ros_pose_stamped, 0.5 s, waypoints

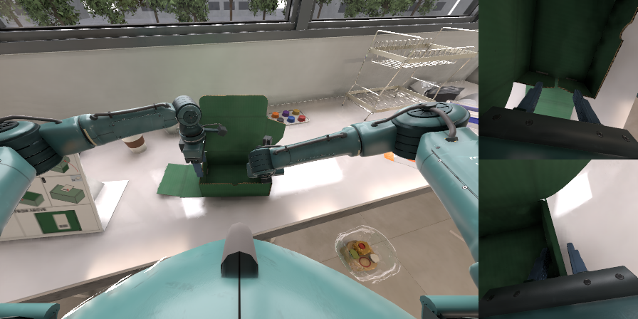R 491 -106 860, 52 -24 -82, -5 -97 25, 34. L 478 132 913, 0 -1 -100, -100 -3 0, 60. Base. Head 0 46. Camera 108 1 1325, 70 0 -72, 0 -100 0
right_pose: {position: {x: 0.4911, y: -0.1060, z: 0.8602}, orientation: {x: 0.955, y: 0.008, z: 0.269, w: 0.128}}
right_gripper: {position: 0.0344}
left_pose: {position: {x: 0.4779, y: 0.1320, z: 0.9127}, orientation: {x: 0.717, y: -0.697, z: 0.003, w: 0.003}}
left_gripper: {position: 0.0595}
base: {forward: 0.0000, left: 0.0000, turn_left: 0.000}
head: {pan: 0.001, tilt: 0.800}

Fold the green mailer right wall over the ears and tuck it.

right_pose: {position: {x: 0.4936, y: -0.1116, z: 0.8644}, orientation: {x: 0.952, y: 0.008, z: 0.278, w: 0.129}}
right_gripper: {position: 0.0340}
left_pose: {position: {x: 0.4769, y: 0.1340, z: 0.8985}, orientation: {x: 0.717, y: -0.697, z: -0.004, w: 0.003}}
left_gripper: {position: 0.0606}
base: {forward: 0.0000, left: -0.0001, turn_left: 0.000}
